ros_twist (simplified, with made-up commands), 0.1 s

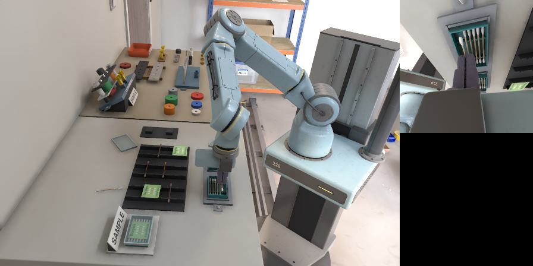R 488 -63 47, 0 -1 -100, 67 -74 1, 1. Camera 1060 328 639, -64 -54 -54, -67 74 5

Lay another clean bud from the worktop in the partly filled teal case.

twist: {linear: {x: -0.006, y: 0.002, z: -0.019}, angular: {x: -0.01, y: 0.02, z: -0.11}}
gripper: {position: 0.000}
